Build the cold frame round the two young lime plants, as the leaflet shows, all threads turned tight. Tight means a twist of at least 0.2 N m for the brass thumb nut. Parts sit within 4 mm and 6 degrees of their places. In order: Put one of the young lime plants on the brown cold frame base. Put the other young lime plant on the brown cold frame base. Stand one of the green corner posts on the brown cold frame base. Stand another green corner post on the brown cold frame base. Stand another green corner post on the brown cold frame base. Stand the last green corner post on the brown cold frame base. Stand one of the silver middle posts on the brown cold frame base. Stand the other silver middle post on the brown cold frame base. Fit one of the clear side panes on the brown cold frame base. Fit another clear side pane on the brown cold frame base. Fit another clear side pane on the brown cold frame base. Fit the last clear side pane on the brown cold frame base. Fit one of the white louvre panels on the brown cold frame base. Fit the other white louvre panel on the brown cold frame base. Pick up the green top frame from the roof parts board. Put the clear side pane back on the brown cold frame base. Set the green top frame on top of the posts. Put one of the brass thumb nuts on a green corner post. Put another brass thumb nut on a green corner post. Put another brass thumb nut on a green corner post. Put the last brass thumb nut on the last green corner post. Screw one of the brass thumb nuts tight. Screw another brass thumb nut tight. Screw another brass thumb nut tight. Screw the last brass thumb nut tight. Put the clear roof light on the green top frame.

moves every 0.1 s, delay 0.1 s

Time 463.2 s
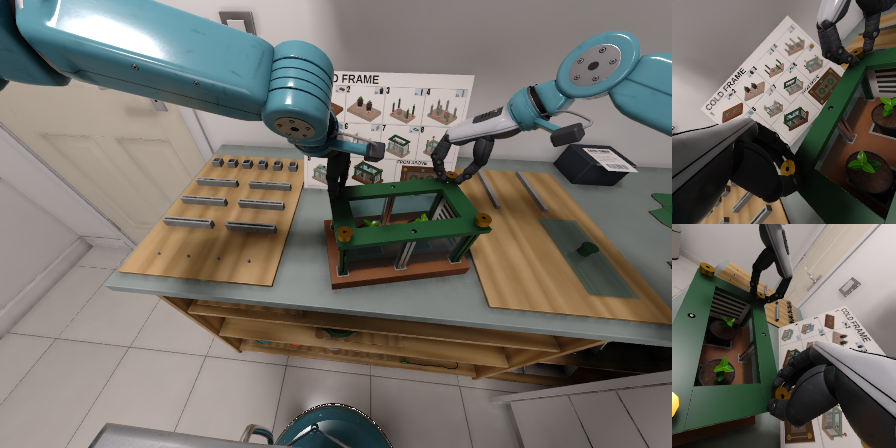C549 R558570343501600500423501564016t515531624i523559624m506564625e614531271 L499570336499600500469500405018t516469624i524437625m506437625e423503298 E506549

R499499500500546501500i499495499 L499500500500546499500
R499499500500545501500 L500500501500545499500
R500500500500545501500e490485507 L500500501501544499500e488534508
R500500500500545500500 L499500501501544500500e497540511
R499500500500546500500 L499500501501546500500
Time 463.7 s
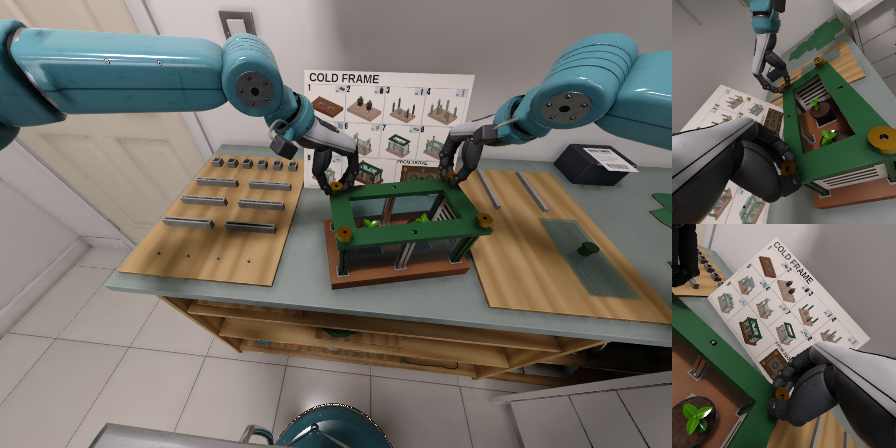C549 R558569343500600500495500600015t515531624i523558625m506564626e614523268 L498569336500600500409500458018t516469624i524437626m506437625e410516299 E506549

R499500500500548500500 L499500501500549500500
R500500500500551500500 L500500501500551500500
R500500500500553500500e459491528 L500500501500553500500
R499500499499554500500e455490526 L501500500501555500500
R498501498499554500500t500510498i499496499e451484522 L501500499501554500500t499490497i499507498m500504498
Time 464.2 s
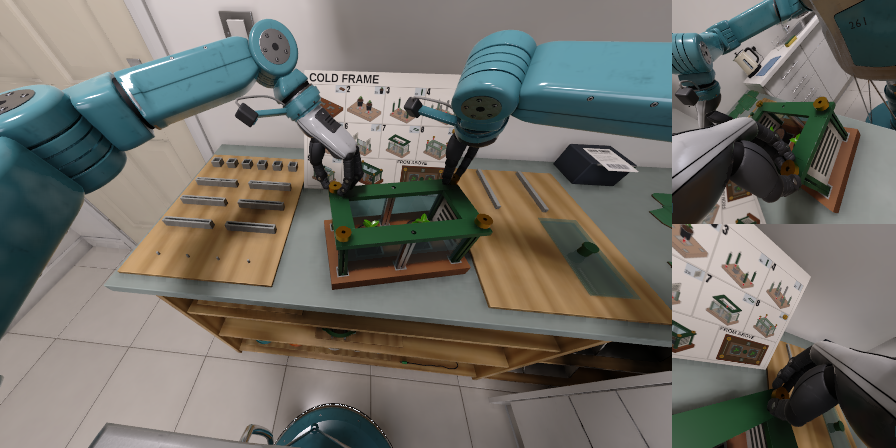C549 R558570343500600500575500566015t515531624i523558625m506564626e599518280 L498570336500600499411500546018t516469624i524437626m506437625e421531306 E506549

R499500498500541500500t500504499i500498500m500496499e460481513 L501500499501541500500t500496499i499503499m500502499
R499500499500524500500t500499500i500501500m500501500e474484505 L500500499501524501500t500501500i500499500m500499500
R499500499499510500500 L500500500501510502500t500501500
R499500499499503500500t500499500i500502500m500502500 Lt500501500i500498500m500498500
Rt500498500i500502500m500502500 Lt500502500i500498500m500497500
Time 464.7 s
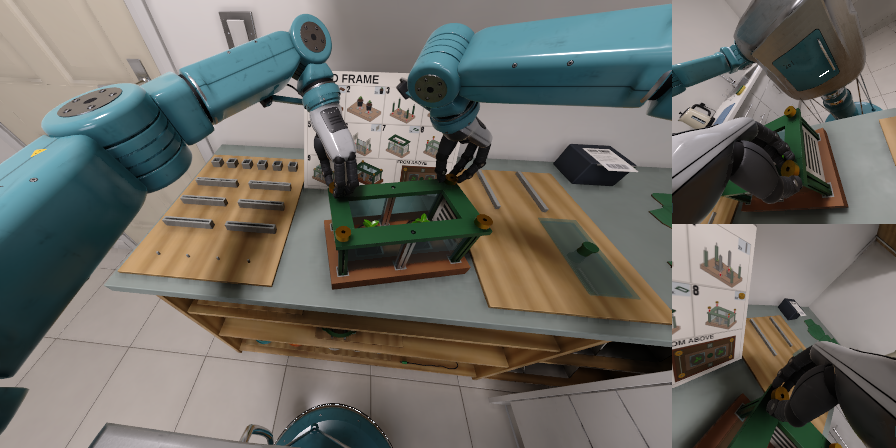C549 R558569343500600500598499521019t515529624i524560625m506566626e583511286 L498570336501600499445501584021t516472624i525435626m506436625e441531308 E506549

Rt500495500i500505500m500504500 Lt500504500i500495500m500495500
Rt500494500i500509500m500504499 Lt499505500
Rt500496500i499510500 Lt499503500m500497500
Ri500505500 Li499499500
Ri500501500
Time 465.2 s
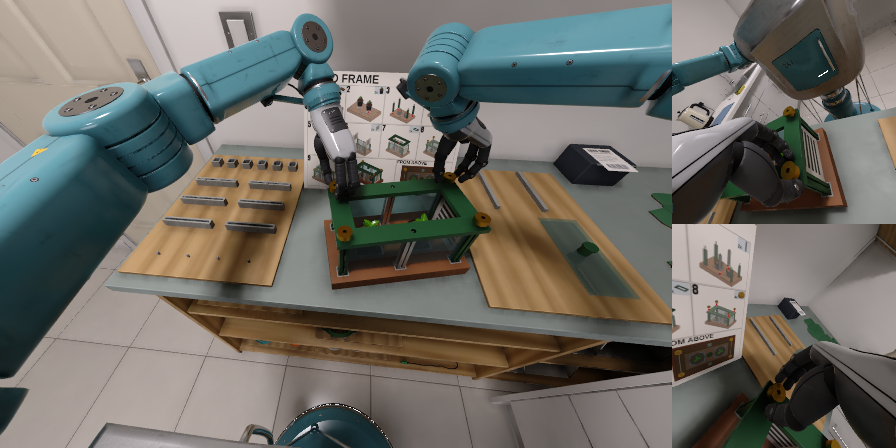C549 R558569343500600500598500520032t515524624i523571625m506571625e583511286 L498570336500600500445500584031t516476624i524430626m506430625e442531308 E506549

R500500500500499500500 L500499500500499500500
R500497500500492500500 L499497500500492500500
R500495500500482500500m501500500 L499495500500483500500
R500495500500468500500 L499496499500468500500e460498498
R500498500500456500500 L499498499500455500500e447496494
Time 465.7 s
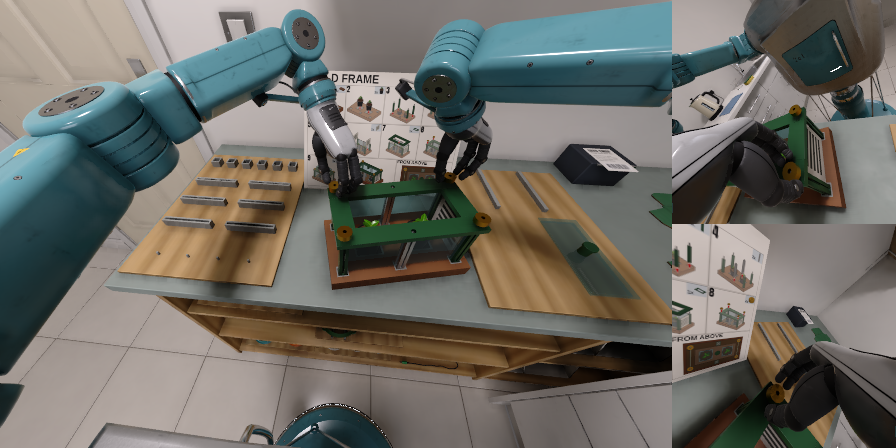C549 R557568343500600500593500538032t515523624i524570625m506571625e585510285 L498568336499600500431500573031t515476624i524430626m506430625e437531308 E506549

R500500499500450500500 L499499499500449499500
R500500499500448501500e541504474 L500499499500448499500
R501500500500449501500 L501500499500449499500
R501500500500450501500 L501500499500450499500e473472485
R501500500500453500500 L500500499500453499500e486463486
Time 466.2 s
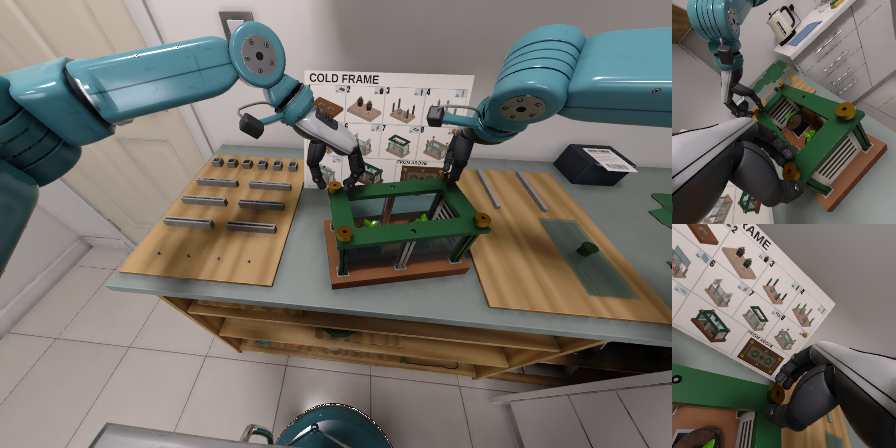C549 R558568343500600500527500596032t515523624i524570625m507571625e605511273 L498568336499600500400499490031t515476624i524430626m506430625e413527303 E506549

R501500500500455500500 L500499500499456499500
R501500500500456501500 L500500500499456499500
R501500501500456501500 L501500500500455500500
R501500501500455501500 L501500499500454500500
R501500501500453500500 L501500500500452500500e531477500
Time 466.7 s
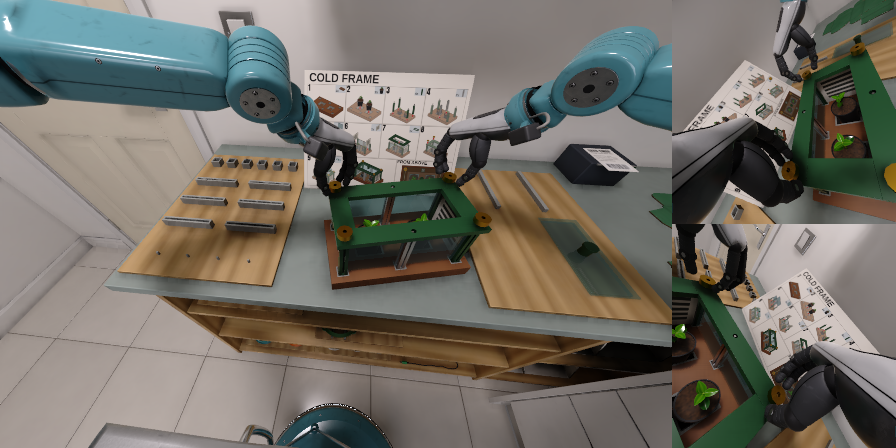C549 R558568343500600500448501586032t515523624i524570625m507571625e615520266 L498568336499600500439499421031t515476624i524430626m506430625e412510298 E506549

R501501501500451500500t500502500i500498500m500498500e489523519 L500501501500451500500i500501500
R500501501500449500500t500503500i500499500 L501501500500449500500t500496500i500503500m500502500
R500503501500447500500t500501500i500498500 L501502500500448500500t500498500i500504499e550488501
R499502501501447500500t500503500i500496500m500495500 L501502500500447500500t500496500i500506499m500504500
R499502500500450500500t500503500 L500502500500450501500t500496500i500505500m500504500
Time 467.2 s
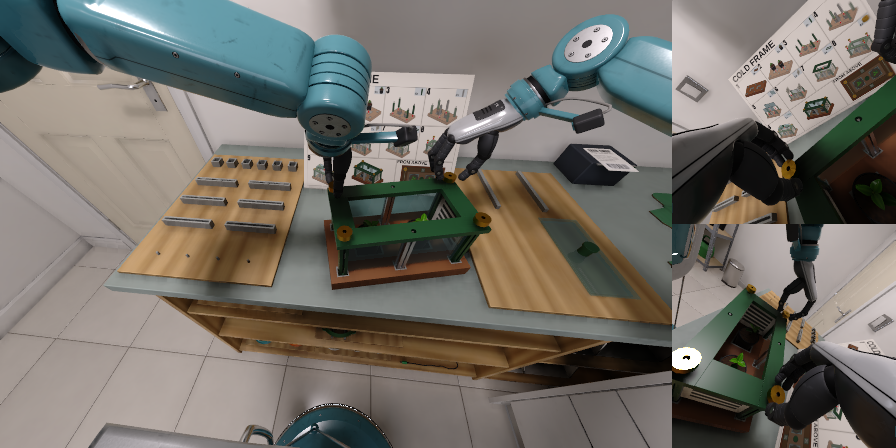C549 R558568343500600500401500512028t515525624i524569625m507569625e608530276 L498568336500600500525500403026t515474624i524433625m506432625e432501298 E506549

R499503500500462499500t500503500i500496500m500495500 L500503499499462501500m500504500
R499503500500476499500t500503500i500496500m500495500 L500503499499477500500t500497500i500499500m500505500
R500501499500493499500t500498500i500496500m500495500 L501502499500493500500i500501500m500501500
R500501500500509499500i500496500m500501500e510497494 L501501500500509500500t501492498i499505499m500502499e495497498
R501501500500529498500i500495500 L500501500500529500500t501491497i499506498m500502498
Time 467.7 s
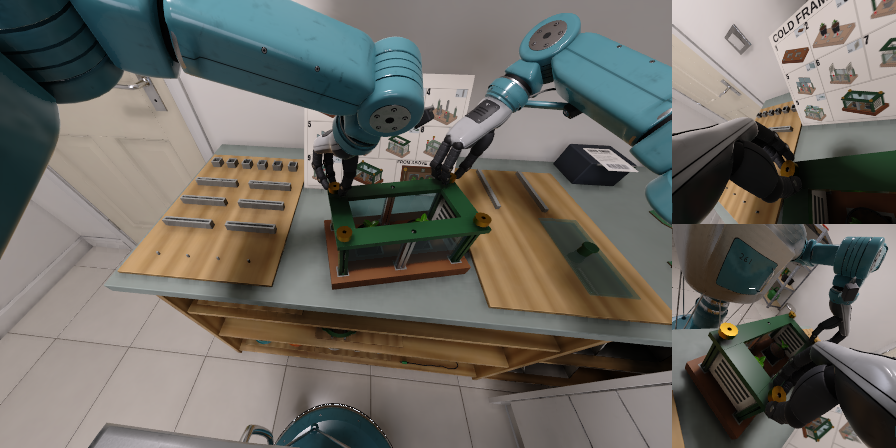C549 R558569343499600500405499468021t516526624i524562625m507562626e592531287 L499569336500600500565500424021t515471624i524436626m506436625e447502299 E506549

R501500500500545499500i500495500 L499501499500545500500
R501500499500553500500t500504499i500499499m499497499e547495464 L500500499500553500500t500490498i499508498m500504499e450500499
R500500499500555501500t500509498i499498498m499494498 L500500499500554500500t500489498m500505499
R500499499501552501500t501514497i499497498m499492497 L499500499500552499500t500488497i499509498m500506499
R500499500501549501500m500491497 L499500500500549499500t500487496m500506498e457517498
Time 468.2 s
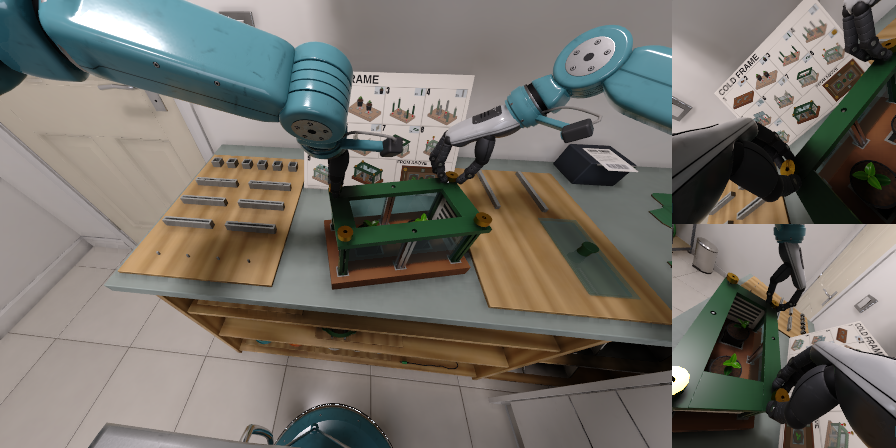C549 R558570343501600499412501548017t515529623i523557624m506563625e611529273 L498570336499600500487500401018t516469624i524436626m506436625e428502299 E506549

R500499500501547501500i499497499 L499500500500547499500
R500499500501546501500i499496499m500490496e502481492 L500500500500546500500i498509497
R500499500500545500500t500511497 L499500501500545500500
R500500500500545500500m499489496 L499500501500544499500
R500500500500544500500e484484512 L499500501500544499500e494540510
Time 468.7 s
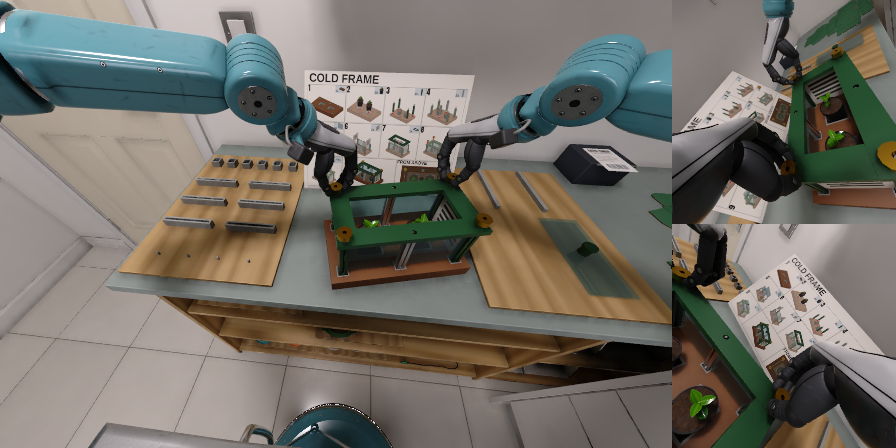C549 R558570343501600499477501597015t516530624i523557624m507563625e615520267 L498570336499600501417500444018t516469624i524436625m506437625e411512299 E506549

R500500500500546501500 L499500501499545500500
R500500500500548500500 L499500502499548500500
R500500499500551500500e463485525 L500500501500551499500
R499500499500553500500 L500500500500553499500
R499500499500554500500 L500500500501554500500
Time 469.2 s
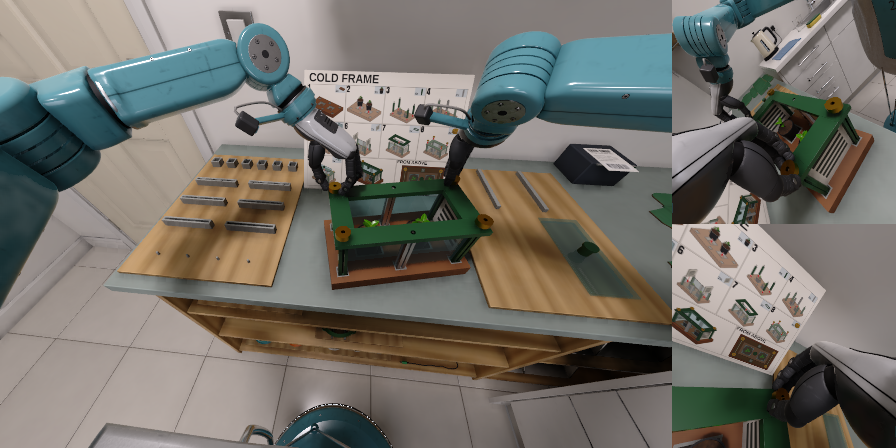C549 R558570343500600500552500586015t515530624i523556624m506563626e602513276 L498570336500600500401500517018t516469624i524436625m506437625e416529305 E506549

R499500499500554500500t500510497m500490496e455499525 L501500500501554500500t500489497i499508498m500505498
R498500498499542500500t500505499i500498500m500495499 L501500500500542500500t500495499i500504499m500502499
R498500498499525500500t500499500i500501500m499500500e476495508 L501500499500525501500t500501500i500499500m500499500
R498500498499511500500m500501500 L500500499501511501500
Rt500498500i500502500m500501500 L500500500501504501500t500501500i499498500m500498500
